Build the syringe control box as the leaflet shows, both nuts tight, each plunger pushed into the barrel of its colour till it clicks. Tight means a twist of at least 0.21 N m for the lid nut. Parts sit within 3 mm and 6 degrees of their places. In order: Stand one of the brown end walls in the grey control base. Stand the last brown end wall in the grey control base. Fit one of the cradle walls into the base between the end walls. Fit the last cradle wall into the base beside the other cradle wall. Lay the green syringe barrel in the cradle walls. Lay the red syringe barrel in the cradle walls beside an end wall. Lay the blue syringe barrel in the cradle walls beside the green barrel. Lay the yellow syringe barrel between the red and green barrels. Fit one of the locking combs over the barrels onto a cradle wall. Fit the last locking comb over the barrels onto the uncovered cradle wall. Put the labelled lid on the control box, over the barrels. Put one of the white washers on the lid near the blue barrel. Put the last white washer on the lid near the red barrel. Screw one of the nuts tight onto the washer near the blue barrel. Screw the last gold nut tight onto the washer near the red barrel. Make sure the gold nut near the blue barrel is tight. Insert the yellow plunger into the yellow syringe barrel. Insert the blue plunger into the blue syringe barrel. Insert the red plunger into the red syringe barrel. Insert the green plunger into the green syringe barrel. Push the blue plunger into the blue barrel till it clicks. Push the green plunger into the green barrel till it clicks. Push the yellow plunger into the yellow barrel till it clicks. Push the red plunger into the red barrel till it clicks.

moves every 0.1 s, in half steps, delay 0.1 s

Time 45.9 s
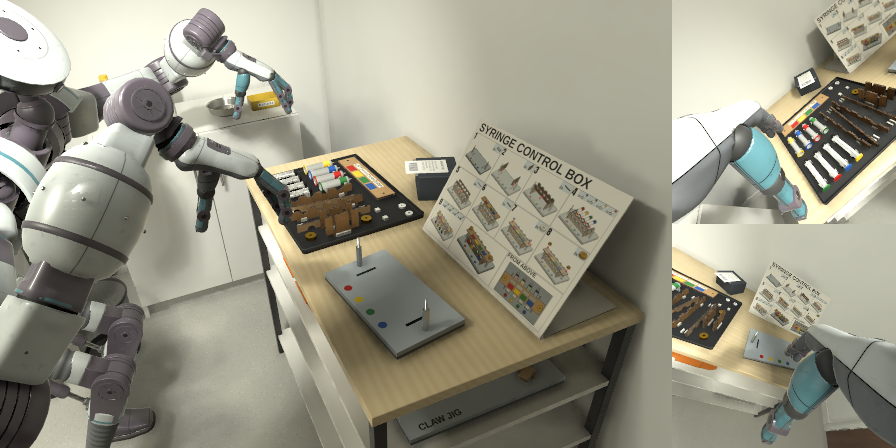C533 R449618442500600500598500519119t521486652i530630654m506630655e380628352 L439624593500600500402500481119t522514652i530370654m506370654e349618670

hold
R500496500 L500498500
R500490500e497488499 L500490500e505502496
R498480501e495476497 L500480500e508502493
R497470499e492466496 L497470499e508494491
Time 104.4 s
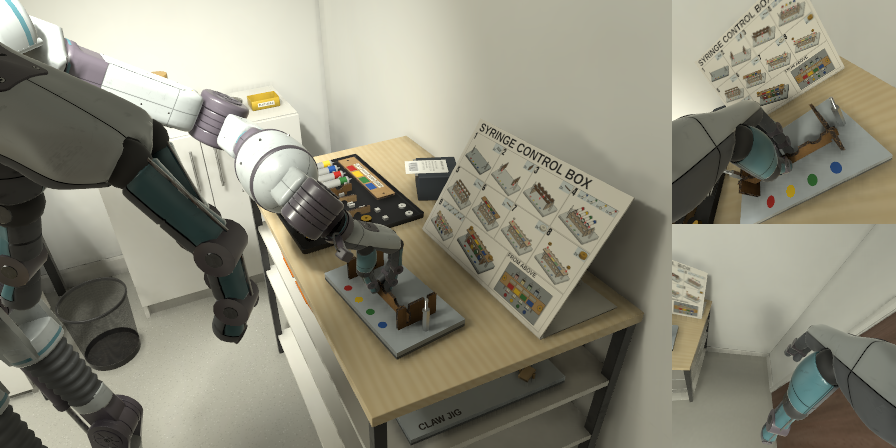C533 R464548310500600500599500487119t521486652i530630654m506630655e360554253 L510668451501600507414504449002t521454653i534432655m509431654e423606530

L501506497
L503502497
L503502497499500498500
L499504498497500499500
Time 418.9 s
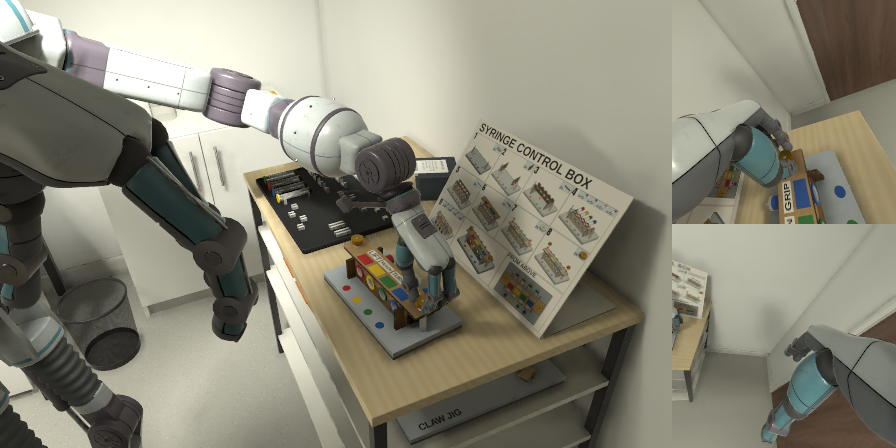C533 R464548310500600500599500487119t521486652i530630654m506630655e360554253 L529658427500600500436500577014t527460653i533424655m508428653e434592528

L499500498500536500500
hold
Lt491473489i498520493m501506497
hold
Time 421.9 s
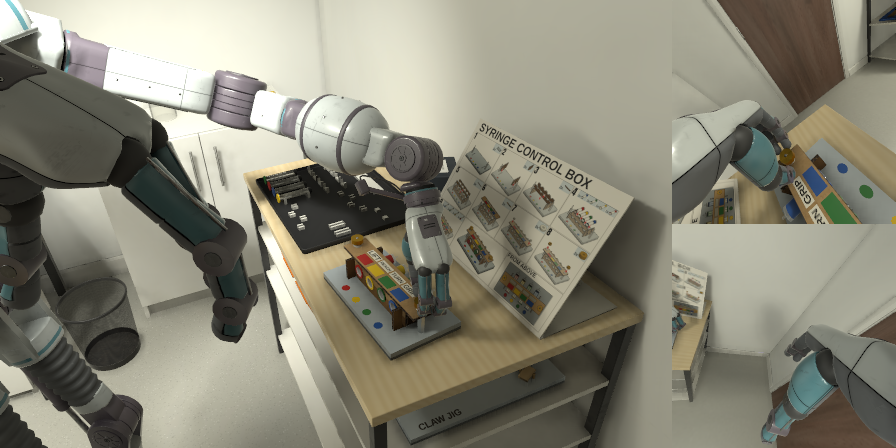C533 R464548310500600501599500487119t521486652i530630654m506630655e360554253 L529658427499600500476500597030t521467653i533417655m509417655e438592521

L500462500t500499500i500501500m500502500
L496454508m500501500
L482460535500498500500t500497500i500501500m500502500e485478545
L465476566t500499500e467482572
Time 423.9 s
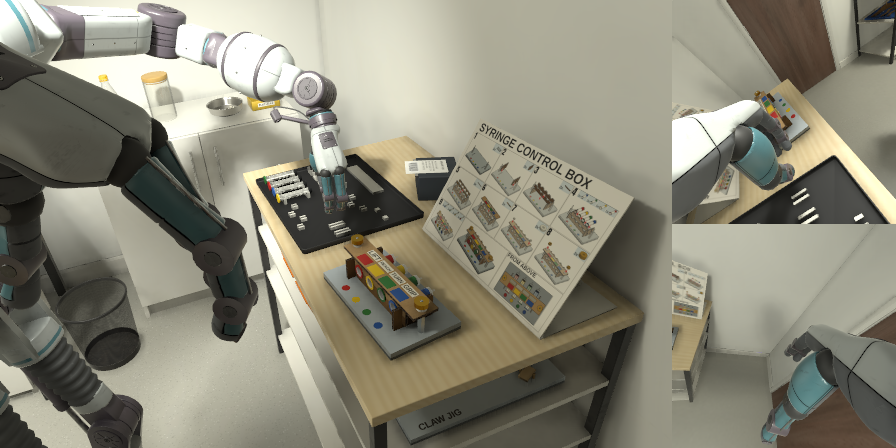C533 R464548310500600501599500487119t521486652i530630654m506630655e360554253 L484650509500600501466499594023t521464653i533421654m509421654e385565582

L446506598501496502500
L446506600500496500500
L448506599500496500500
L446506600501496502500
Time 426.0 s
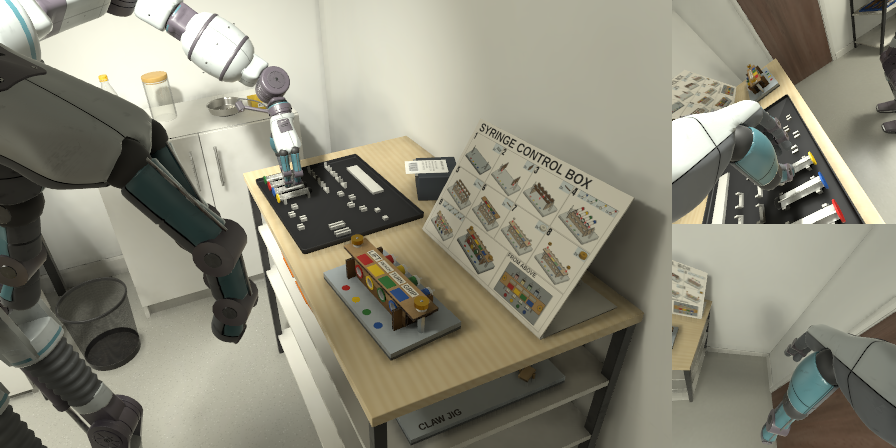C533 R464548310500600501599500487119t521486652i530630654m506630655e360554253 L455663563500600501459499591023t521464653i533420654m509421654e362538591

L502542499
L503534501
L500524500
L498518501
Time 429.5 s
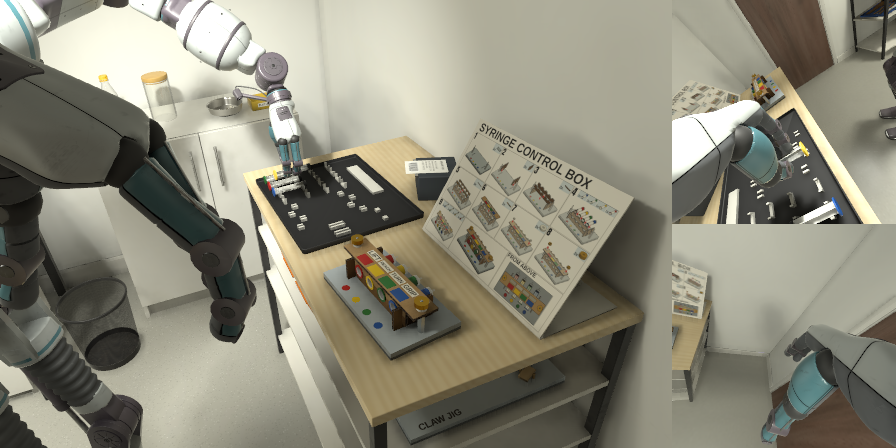C533 R463548310500600501599500487119t521486652i530630654m506630655e360554253 L458651552500600501460500592014t521460653i533426654m509426654e360533591

L528496392
L528496392499498498500
L528494392
L528494392498498501500t500494499
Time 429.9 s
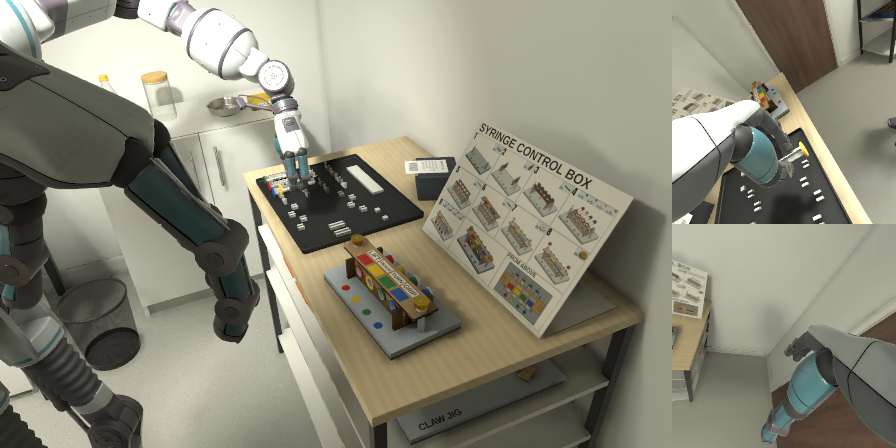C533 R464548310500600500599500487119t521486652i530630654m506630655e360554253 L464650530500600500458500591014t521460653i533426654m509426654e365541590

L528496392498498501500t500495499
L528498392e545558483
L528496392499498498500
L530494391
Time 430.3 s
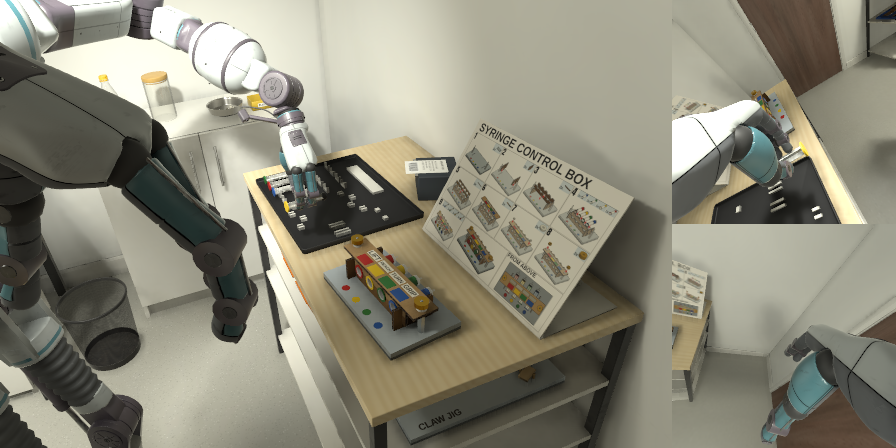C533 R464548310500600500599500487119t521486652i530630654m506630655e360554253 L469649507499600500457500590013t521460653i533426654m509426654e373554587

L525498391500498500500t500493498i500504499m500504498
L528496392t500494499i500503500m500503499
L528494392499498498500
L528496392499498498500
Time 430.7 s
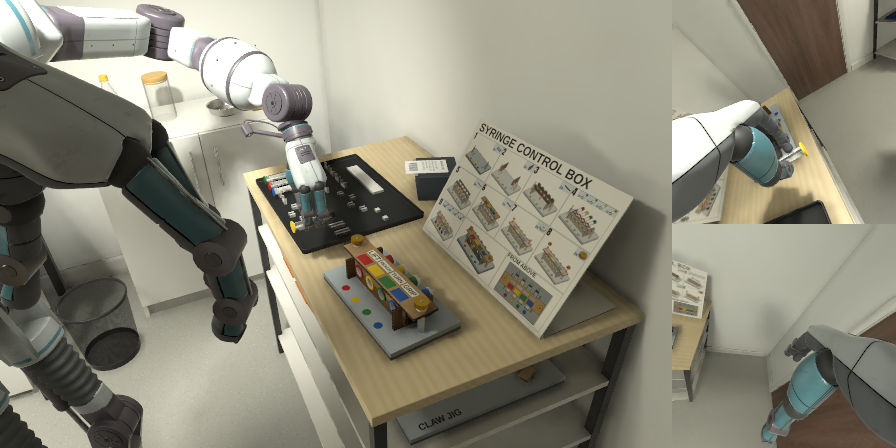C533 R464548310500600500599500487119t521486652i530630654m506630655e360554253 L475648484499600500456500590013t521459653i534426654m509426654e385567581

L528496392t501494498i499503499
L528496392500498500500t500495498e568552444
L528498394t500494498
L526504399499498498500t501493498m500504498
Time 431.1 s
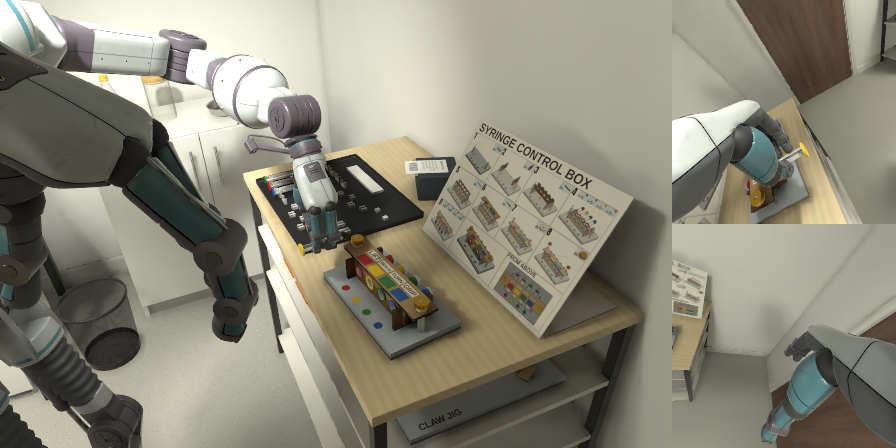C533 R464548310500600500599500487119t521486652i530630654m506630655e360554253 L481648461499600500455500589013t521459653i533426655m509426654e399580570

L519528422t501492498i500504499
L512548452499498498500
L504560480t501491498m500504499
L501556496
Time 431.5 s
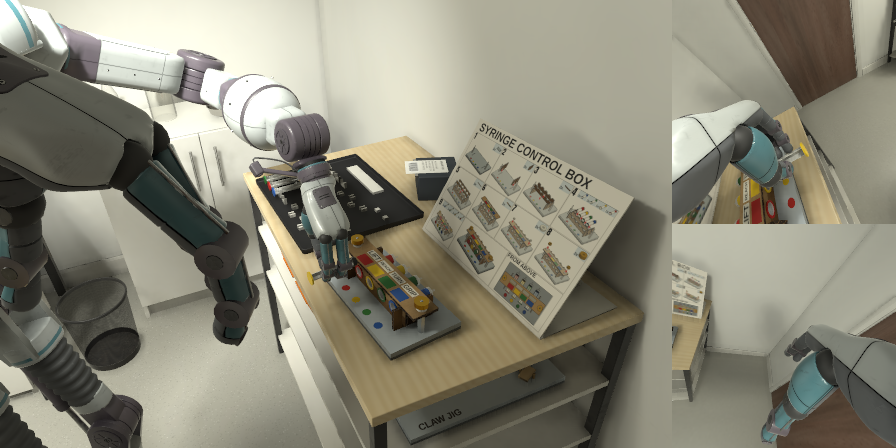C533 R464549310500600500599500487119t521486652i530630654m506630655e360553253 L486653444499600500453500588013t521460653i533426655m509426654e408590559

L498542501
L500526500t500495499i499503499
L500514500
L500508500
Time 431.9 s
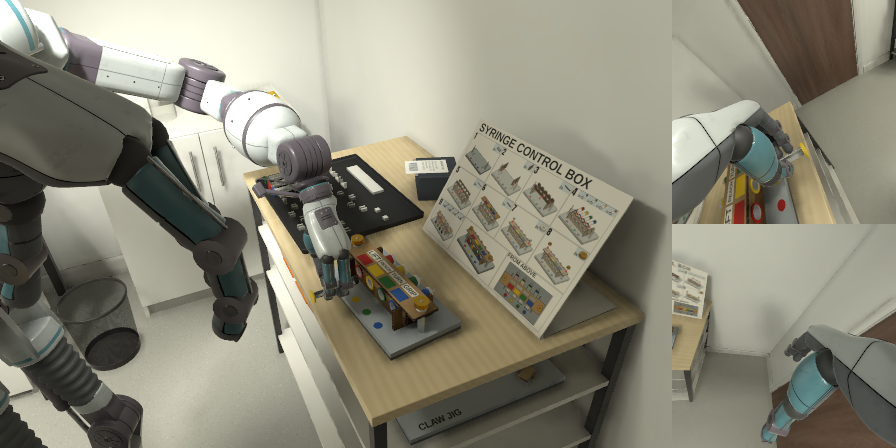C533 R464548310500600500599500487119t521486652i530630654m506630655e360553253 L486662443500600500453500588013t521459653i534426655m510426655e408594557

Lt501494498m499503499
hold
hold
hold
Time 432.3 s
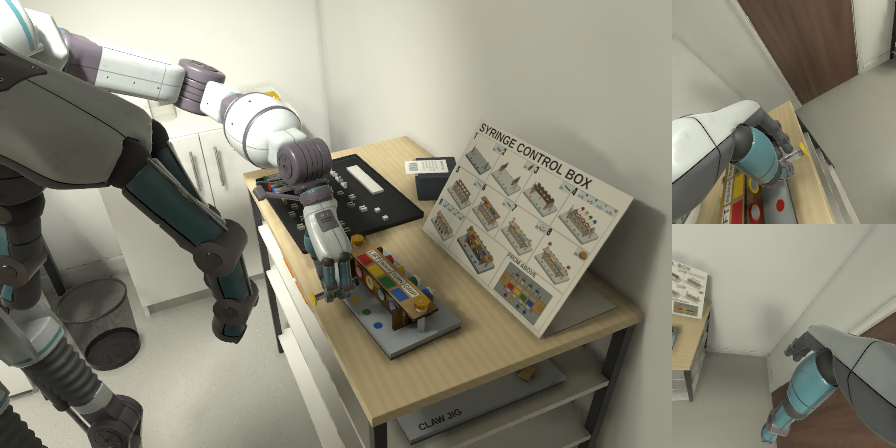C533 R464548310500600501599500487119t521486652i530630654m506630655e360553253 L486663443500600500453500588013t521460653i533426655m509426655e407594557

hold
L506510504
L511518507503500501500
L516522510
L520518508503502501500
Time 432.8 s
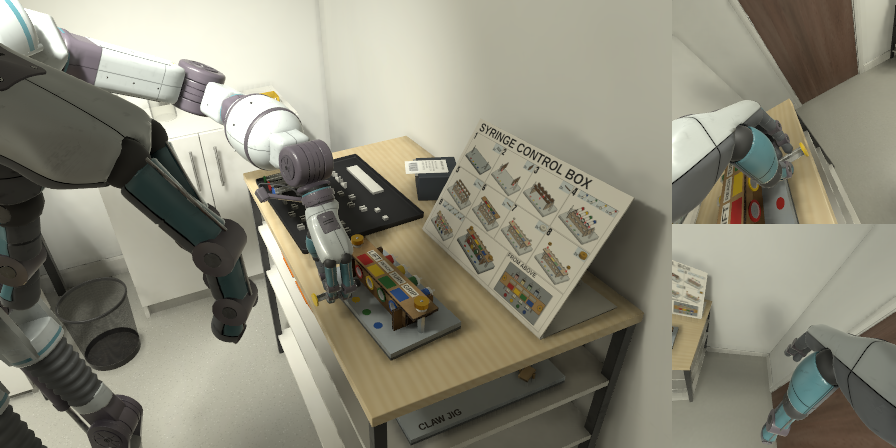C533 R464548310500600501599500487119t521486652i530630654m506630655e360553253 L487665444500600500453500588013t521460653i533426655m509426655e408595556

L520512510
L518504509
L513500508
L510500505
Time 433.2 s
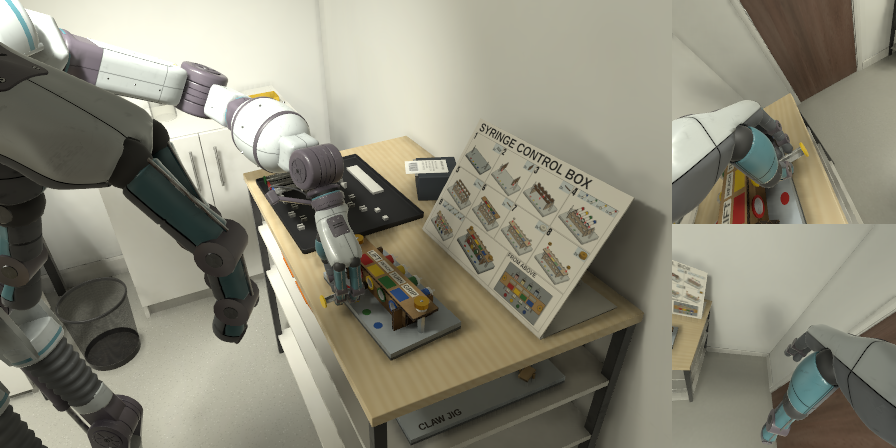C533 R464548310500600500599500487119t521486652i530630654m506630655e360553253 L491667446499600501454498589013t521460653i533426655m509426655e409595555

L510500505
L511500507
L513500508
L517498507
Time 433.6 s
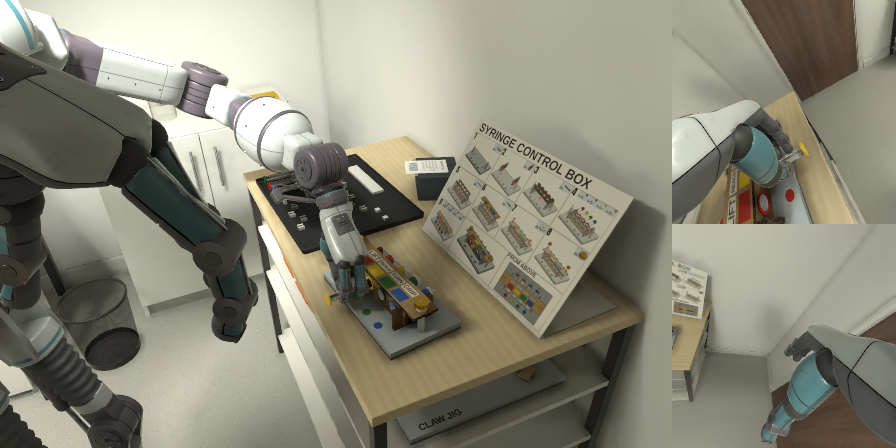C533 R464548310500600501599500487119t521486652i530630654m506630655e360553253 L493667447499600501454498589013t521460653i533426655m509426655e410595554

L520498508
L520500510
L518500509
L515500508
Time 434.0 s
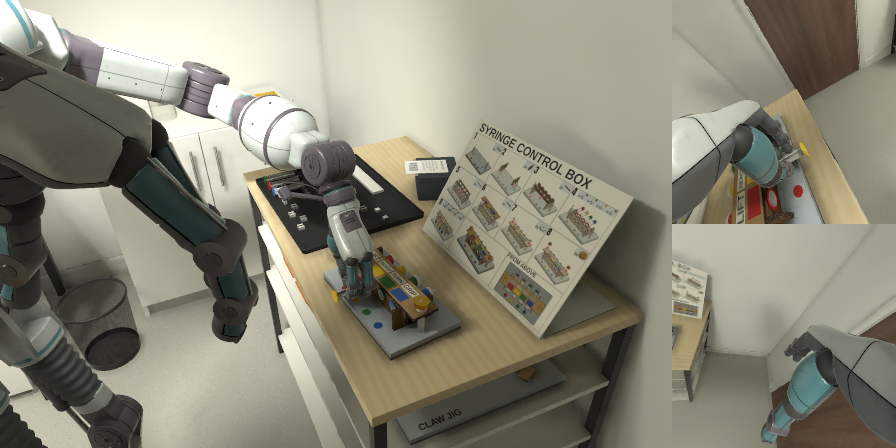C533 R464548310500600500599500487119t521486652i530630654m506630655e360553253 L497667449499600501454498589013t521460653i533426655m509426655e411595554

L510500505
hold
hold
hold
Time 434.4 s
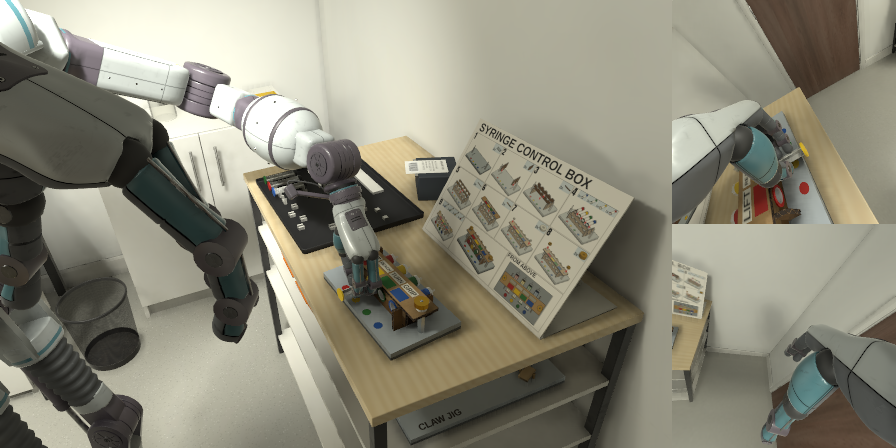C533 R464548310500600500599500487119t521486652i530630654m506630655e360553253 L499667450499600501454498589013t521460653i533426655m509426655e411595553

Lt500497499i500501499m500502499
Lt499500500i500501500m500501500
Lt500501500i500499500m500499500
hold
Lt500501500i500498500m500498500
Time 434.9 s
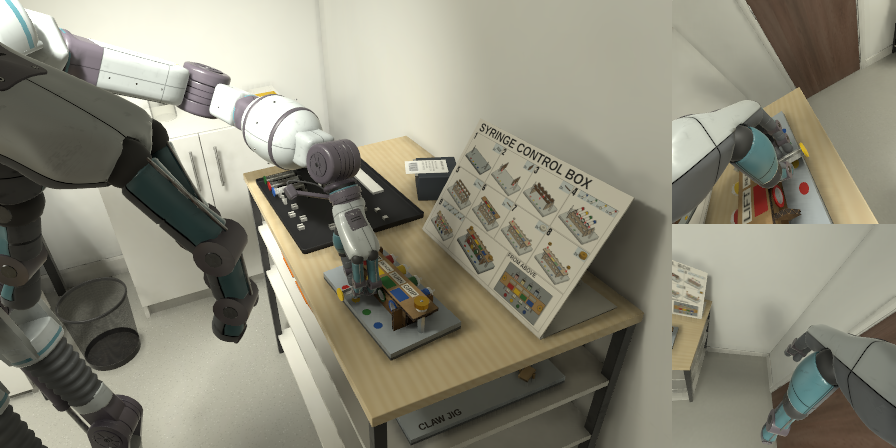C533 R464548310500600501599500487119t521486652i530630654m506630655e360553253 L499667450499600501454498589015t521461653i533426655m509426655e411595553

Lt500501500m500498500
Lt500503500i500497500m500497500
Lt500502500i500496500m500496500
hold
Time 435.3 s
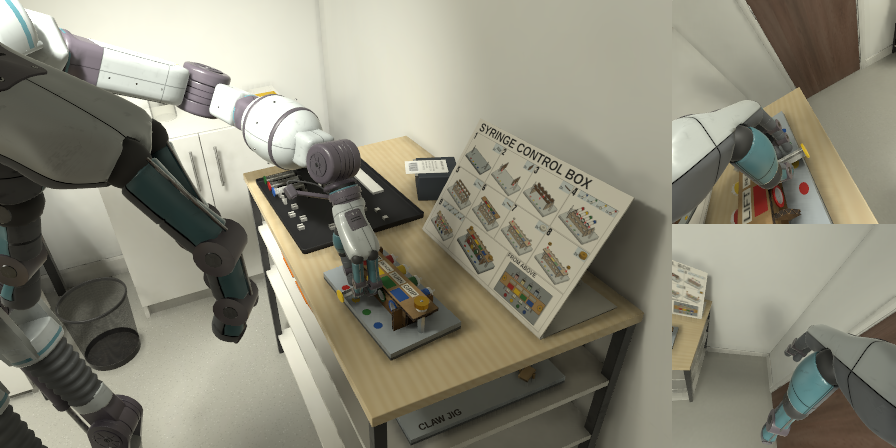C533 R464548310500600501599500487119t521486652i530630654m506630655e360553253 L499667450499600501454498589019t521463653i533424655m509424655e411595553

hold
hold
hold
L500488500e504488505
L498474501
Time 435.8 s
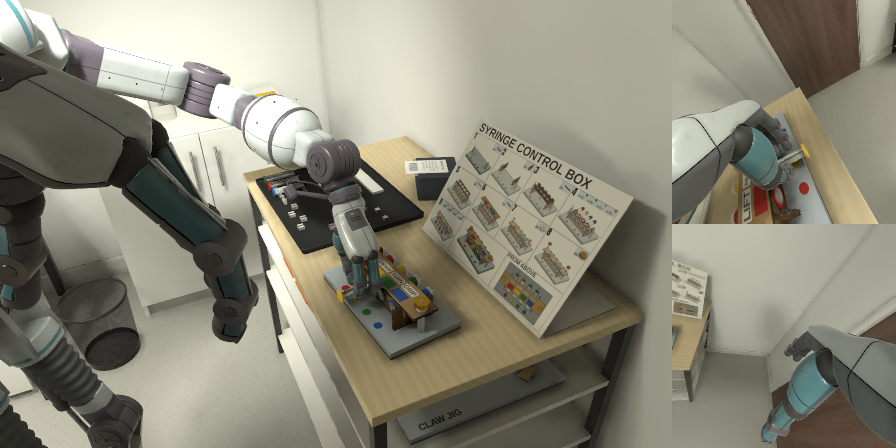C533 R464548310500600501599500487119t521486652i530630654m506630655e360553253 L499667450499600501454498589023t521464653i533420655m509420655e411595553

L487466498
L467472494
L444482491
L432494486498500501500
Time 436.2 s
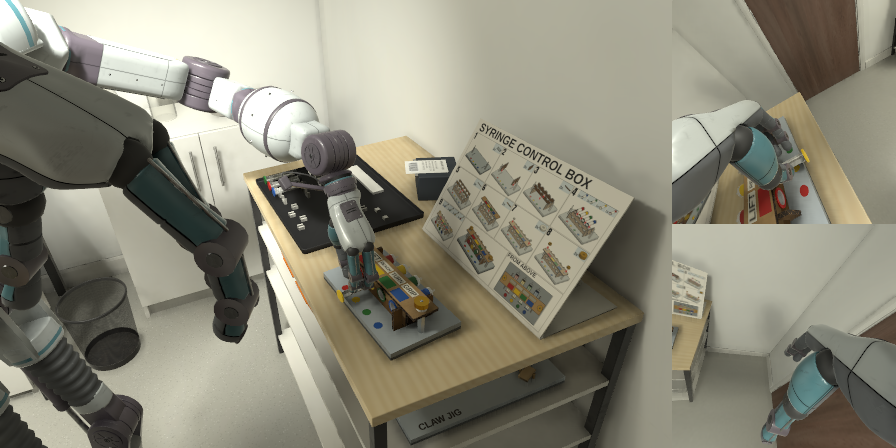C533 R464548310500600501599500487119t521486652i530630654m506630655e360553253 L496661450499600501454498589023t521464653i533420655m509420655e411592556

L430508487
L439518488498498501500
L464530493
L489540499
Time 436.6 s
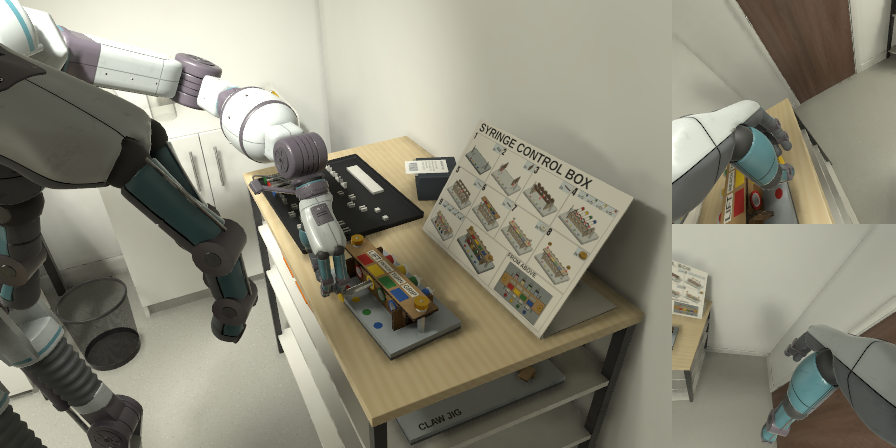C533 R464548310500600501599500487119t521486652i530630654m506630655e360554253 L482662447499600500453499588023t521464653i533420655m509420655e405592560

L505538503
L510528505
L510510505
L513498506
